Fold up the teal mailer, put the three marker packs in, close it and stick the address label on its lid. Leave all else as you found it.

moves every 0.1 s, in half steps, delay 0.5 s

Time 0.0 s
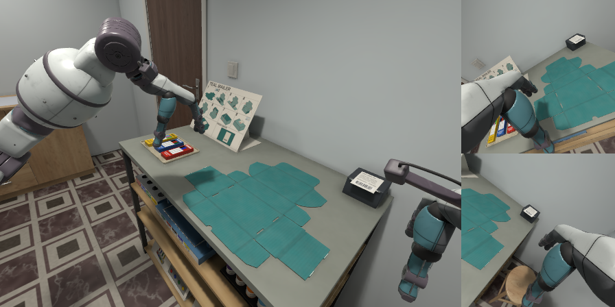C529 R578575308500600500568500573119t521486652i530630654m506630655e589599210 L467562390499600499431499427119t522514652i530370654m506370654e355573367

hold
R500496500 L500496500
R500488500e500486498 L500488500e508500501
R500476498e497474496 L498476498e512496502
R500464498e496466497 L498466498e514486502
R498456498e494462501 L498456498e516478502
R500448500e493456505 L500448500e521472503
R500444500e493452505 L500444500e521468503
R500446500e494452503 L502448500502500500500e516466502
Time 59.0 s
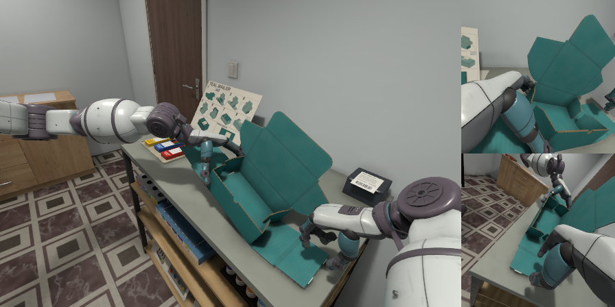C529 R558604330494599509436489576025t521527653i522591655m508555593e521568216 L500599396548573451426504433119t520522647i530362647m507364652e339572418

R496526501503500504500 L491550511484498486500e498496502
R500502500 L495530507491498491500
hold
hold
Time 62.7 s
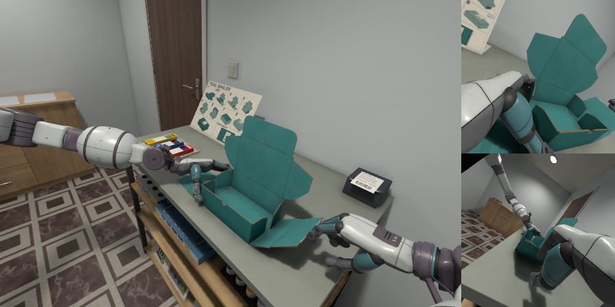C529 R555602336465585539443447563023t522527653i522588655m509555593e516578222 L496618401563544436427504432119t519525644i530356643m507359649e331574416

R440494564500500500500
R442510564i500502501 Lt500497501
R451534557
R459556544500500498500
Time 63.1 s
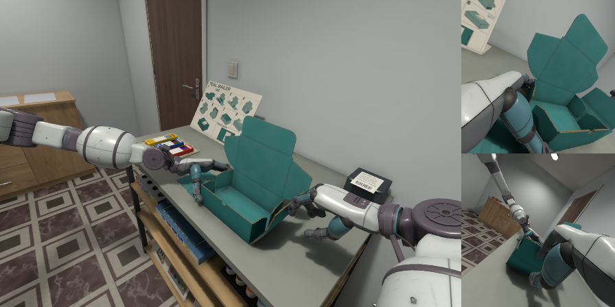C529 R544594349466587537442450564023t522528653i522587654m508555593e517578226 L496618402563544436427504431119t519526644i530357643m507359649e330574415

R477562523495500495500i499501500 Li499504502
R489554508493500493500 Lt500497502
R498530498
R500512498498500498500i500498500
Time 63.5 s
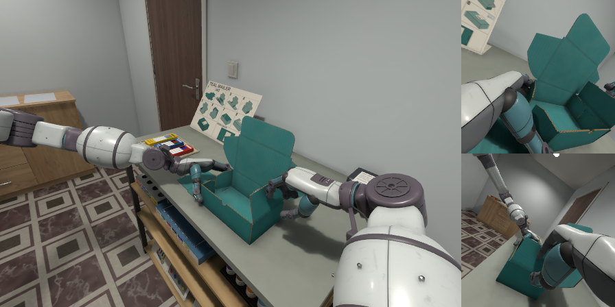C529 R532596362466587537442450564023t522528653i523588655m508555593e514582233 L496618402563544436427504431119t520525644i530358643m507359649e330574415

Ri500497500
Ri500496500 Lt501496501i500503501
R500506500496500497500i500495500 Lt501498500i500500499m500498499
R498510502489500489500 Lt504502498i500494495m499493494
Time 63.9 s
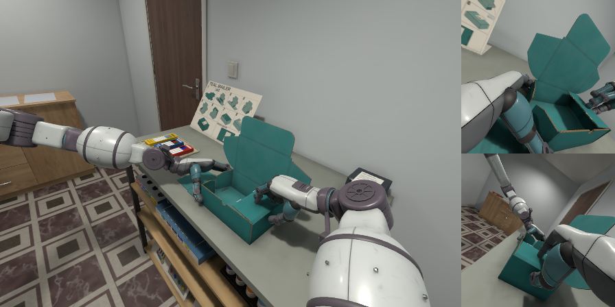C529 R529606365469589534440454566025t522528653i522591655m508555593e512585235 L496618402563544436427504431119t519526645i530358644m507359649e330574415

R499514506481498482500i501495500e519472508 Lt501504497i500491494
R497518508472498473500 Lt500504497i500490494
R495520509466498468500i500496499 Lt498504496i500494497
R493518509463500467500 Lt500504496i500498500
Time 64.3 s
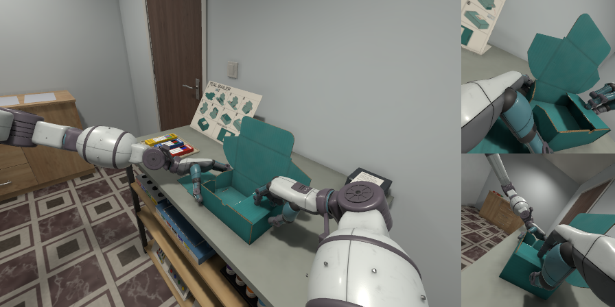C529 R529606364470589533440455566025t522528653i522591655m509555593e512585235 L496618401563544436427504432119t520525645i530358643m507358648e330574416

R495514507464500469500 Li500502502
R495510507470500472500i500499500 Li500503503
R497506504477500479500 Lt503507497i500503503
R498504502i499500500 Lt503509496i500503502
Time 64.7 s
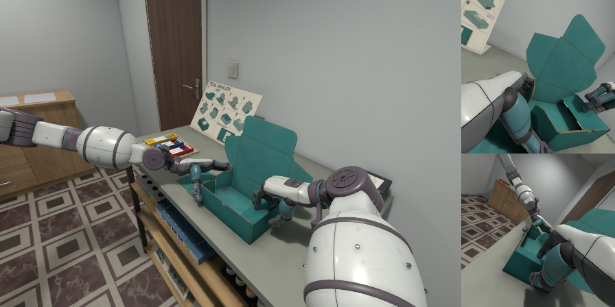C529 R528609365485597517434478571023t522528653i522587655m509555593e517578238 L496618401563544436427504432119t521527642i530347636m506352643e331574416

Lt503508496i500503502
R500502498500500500500i500501500 Lt503506497
Lt505502499
Lt505502500
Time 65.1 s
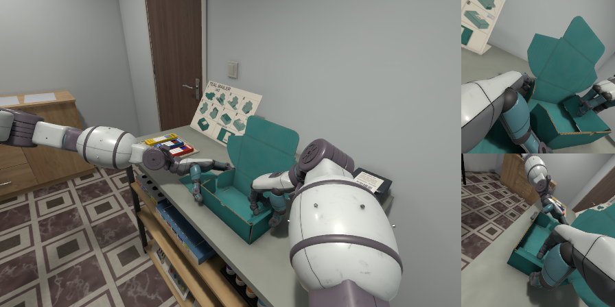C529 R528612366504600495432506573022t522528653i522586655m509555593e520572245 L496618401563544436427504432119t520525643i530349639m506352643e331574416

hold
Ri499501500 L498500498
hold
hold
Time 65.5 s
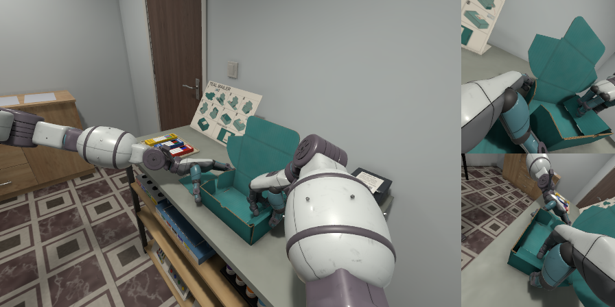C529 R528612365506600494432508573023t522528653i522587655m509555593e520571245 L496618401563544436427504432119t518531641i530351641m506352643e331574416

L500500498
hold
Ri500501500
R502502498498500498500t500504500
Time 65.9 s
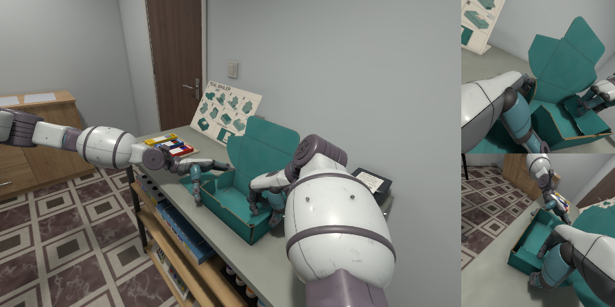C529 R528612366506600494432508573023t522528653i522588655m509555593e520571245 L495618401563544436427504432119t522532641i530351641m506352643e330574415

R505502495495500495500t500505500
R505502493493500493500t500505500 Li500499500
R505500495493500493500t500503499i500495499
R504500497493500495500t500503499i501493499m500500498 Li500501500
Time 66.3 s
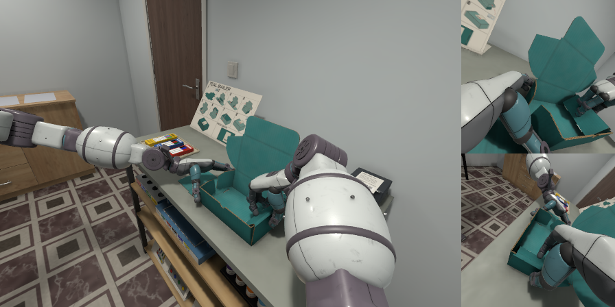C529 R528612366506600494432508573024t522528653i522589655m509555593e520571245 L495618401563544436427504431119t522532641i530351641m506352643e330574415

R504500497495500495500t500503499i501492499m500500497 Li500502501
R503500496496500497500t501505499m500500496
R503500496t501507499i501494499m500500496
Rt501508499i501494499
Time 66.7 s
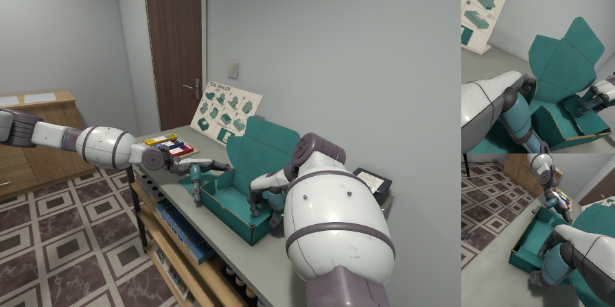C529 R529612364509599490433514573020t522532653i522590654m508555593e521570246 L495618401563544436427504432119t522532641i530350641m506352643e330574415

Rt501508499i501493499m500500498
R500500500t500508498i501492499m500500498
Rt500509498i501491499m500500498
Rt500510498i501491498m500500498
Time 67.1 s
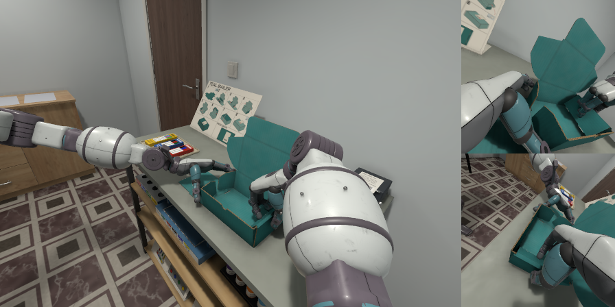C529 R530612363512598487433517572017t522533653i523585654m509555588e521569246 L495618401563544436427504432119t522533641i530352642m506352643e330574415

Rt500510498i501490498
Rt500511498i501490498m500500499
R500500498504500503500t501511497i502489497m500500499
R503500496516500514500t501512497i502488497m500500498
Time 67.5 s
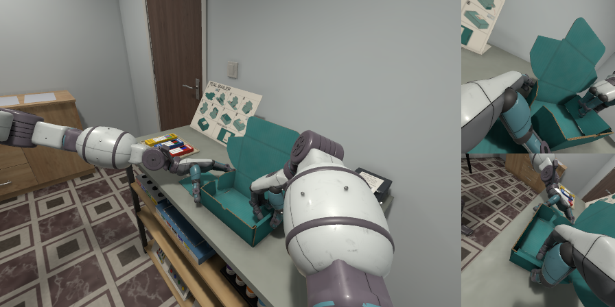C529 R530612363512598487433517572011t522537652i523581654m509555586e521569246 L495618401563544436427504432119t522533641i530352642m506352643e330574415

R507500493525500523500t501513496i502487496
R509500493528500527500i502487496
R509500493527500525500t502513496i502486496m500501499e487526465
R507502493527500525500t502513496m500501498
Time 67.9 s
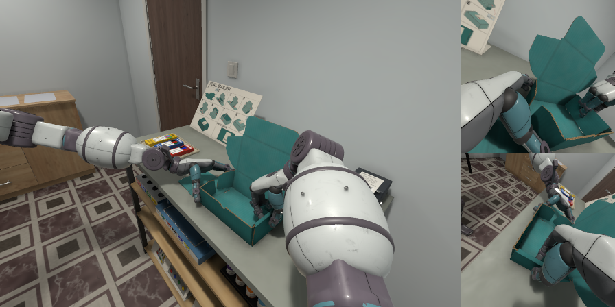C529 R530612363511599488433516572005t522541652i524578654m509555584e521569246 L495618401563544436427504432119t522533641i530352642m506352643e330574415

R505502493525500523500t502514496i502485495
R505504493523500521500t502515496i503483495
R503502496519500518500i503482494m500500499
R502502498511500511500t502515495i503480493
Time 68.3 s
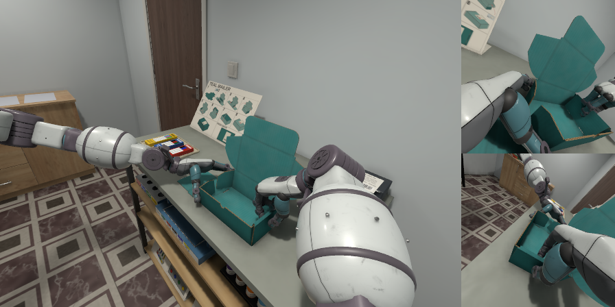C529 R531612363494600506432491573001t522544651i524576653m509555582e519575239 L495618401563544436427504432119t522533641i530352642m506352643e330574415

hold
hold
hold
hold
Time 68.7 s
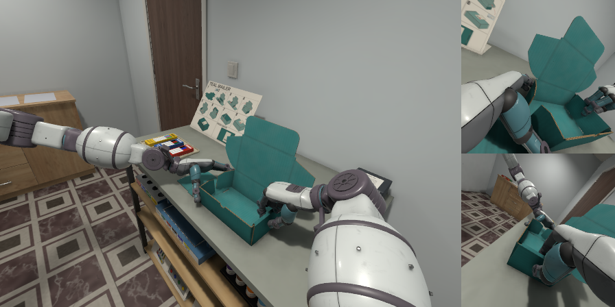C529 R531612362479595522435470570000t522546651i524576654m509556580e515581235 L495618401563544436427504432119t522533641i530352642m506352643e330574415

R502500500503500504500
R502500498505500505500
R502502498507500507500
R502500498507500507500
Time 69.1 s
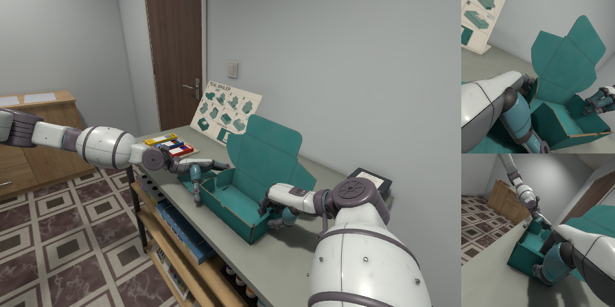C529 R531612362478595524436467569000t522547651i524576654m509556580e515581234 L495618401563544436427504432119t522533641i530352642m506352643e330574415

Ri504479492m500500499
R500500500502500502500
hold
hold
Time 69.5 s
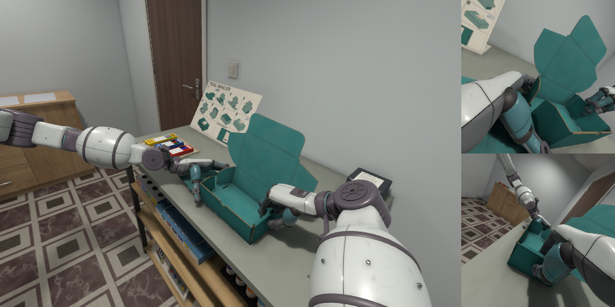C529 R531612362475593526437464568000t522547651i524576654m509556580e514582234 L495618401563544436427504432119t522533641i530352642m506352643e330574415

R496498503486500488500
R493496507472500473500
R491494509468500470500
R493498507470500472500
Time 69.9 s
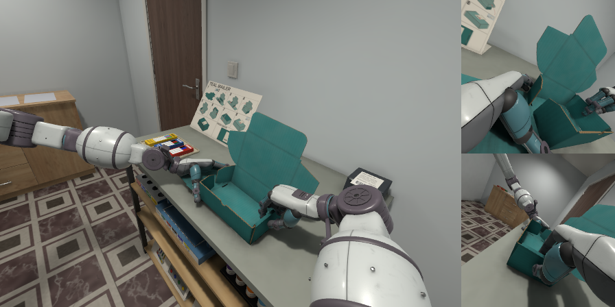C529 R531612362473592528437461568000t523547651i525576654m509556579e514583234 L495618401563544436427504432119t522533641i530352642m506352643e330574415

R495498507472498473500e524458527
R495498507472498473500t502515495i502481493
R495498505475500477500
R495500505480500483500t503518494i503483494
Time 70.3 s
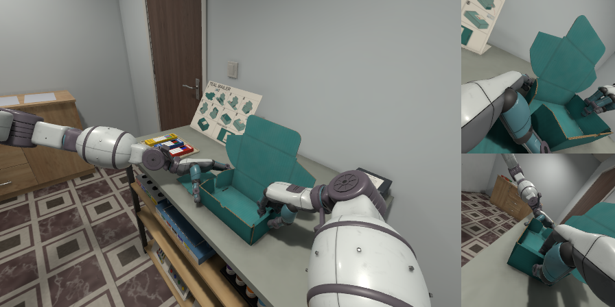C529 R531612363487598514433481572000t523546651i525575654m509556579e517578237 L495618401563544436427504432119t522533641i530352642m506352643e330574415

R498500502496500497500
R502500498514500512500t503520493i502485495
R507502491525500523500
R509502491528500527500
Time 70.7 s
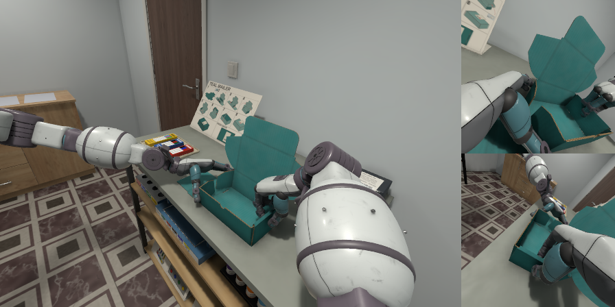C529 R530612363505600495432507573000t523544652i524572653m509556579e521570242 L495618401563544436427504432119t522533641i530352642m506352643e330574415

R509502493527500525500
R505502495527500523500t503519493i503482493
R505502495525500523500
R505502495521502521500
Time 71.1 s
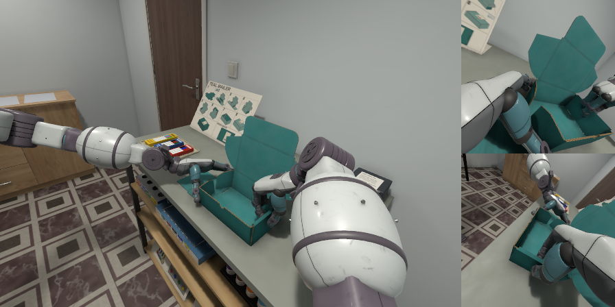C529 R530612363500600500432500573000t523544652i524573653m509556579e520572241 L495618401563544436427504432119t522533641i530352642m506352643e330574415

R504502497514500512500
Rt503516495i503480493
hold
hold
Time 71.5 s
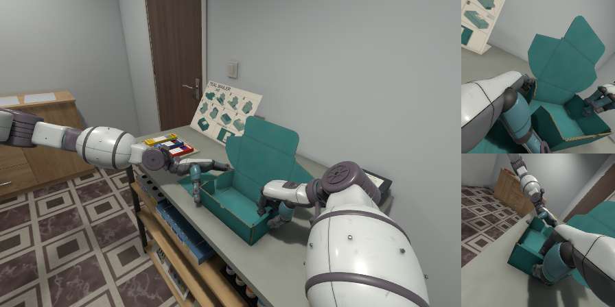C529 R531612362483597518434475571000t523546651i524574654m509556579e517579235 L495618401563544436427504432119t522533641i530352642m506352643e330574415

hold
hold
hold
R498502500
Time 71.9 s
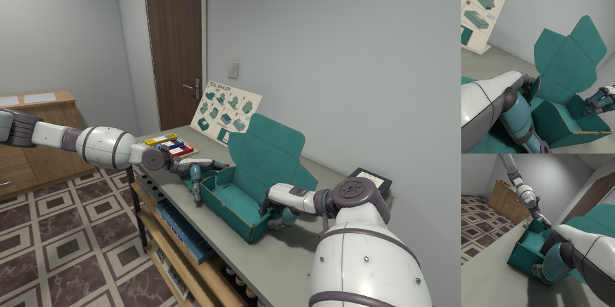C529 R531612362478595524435468569000t523547652i524574654m509556579e515581235 L495618401563544436427504432119t522533641i530352642m506352643e330574415

hold
hold
hold
R498506502496500497500t503512497i503483494
R496510503491500493500t503509498i502486495
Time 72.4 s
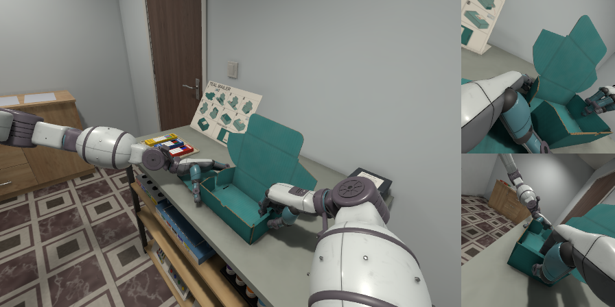C529 R531612362478595524435468569000t523547652i524575654m509556579e515581235 L495618401563544436427504432119t522533641i530352642m506352643e330574415

R496516503489500491500t503506498i502488496
R496522503491500491500t503505498i502489496
R498526502493500495500t502505499i501490497
R500526500t501505499i501491497
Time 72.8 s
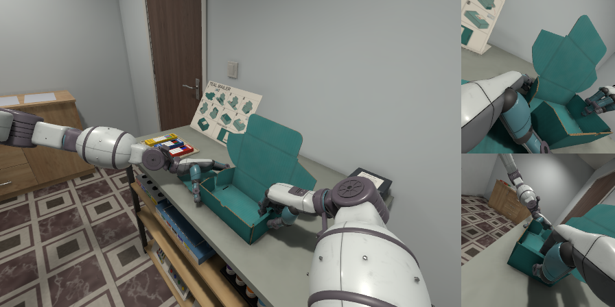C529 R531612362479595523435469569000t523547652i524575654m509556579e515581235 L495618401563544436427504432119t522533641i530352642m506352643e330574415

R502528498t501505499i501492498
R502530498t498507498i501493498
R502534498e497504496
R502540498 Li500502501
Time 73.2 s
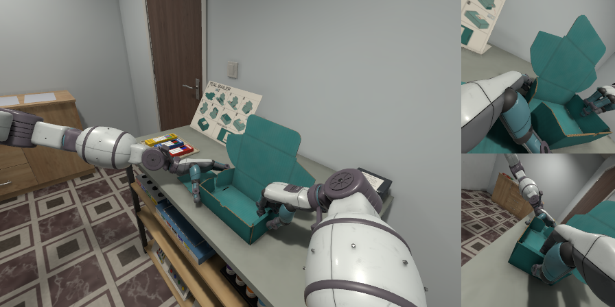C529 R530613363484597517433477571000t524545652i524574654m509556578e516579236 L495618401563544436427504432119t522533641i530352641m506352643e330574415

R502544498t499506498
R502546498
hold
R502544498 Li500503502
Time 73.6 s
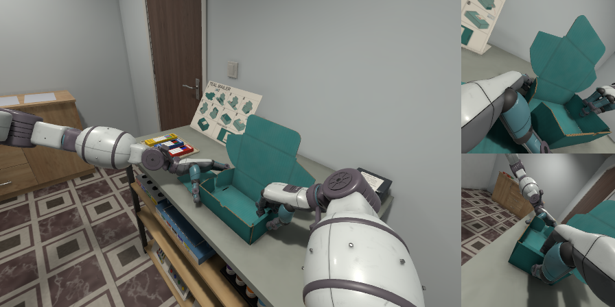C529 R530613363485597518433477571000t523545652i524575654m509557577e516579236 L495618401563544436427504432119t522533641i530351641m506352643e330574415

R502538498
R502532498 Li500504502
R502530498
hold
hold
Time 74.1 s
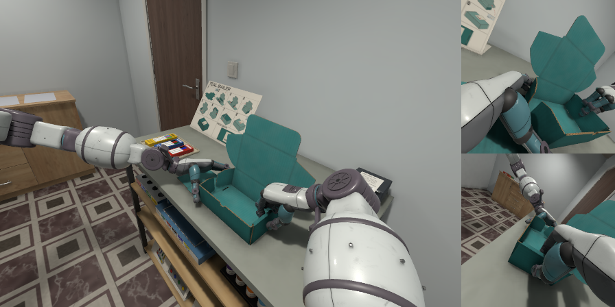C529 R530614363485597518433477571001t523545652i524574654m509557576e516579236 L495618401563544436427504432119t522533641i530351641m506352643e330574415

hold
R502522498496500501500t499505499i501495499m500499502 Lt500502498i501501499m499498498
R502514498494500497500t500502500i500498500m500500501 Lt500504496i501497496m499495495
R500508500489500493500t500499500i500500499 Lt500504497i500496496m500495496
